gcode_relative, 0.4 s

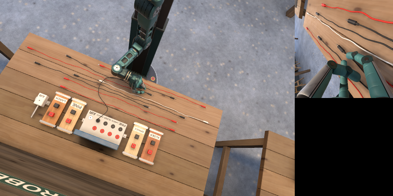R 307 140 36, 4 70 -72, -5 -71 -70, 25, tips 0 30 107, 14 8 153, -14 8 153. Base. Camera 728 119 1194, -31 5 -95, -34 93 16

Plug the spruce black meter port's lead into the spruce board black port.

G91 G1 X2.5 Y16.9 Z-5.7 A-0.7 B0.0 C0.0 S24.3
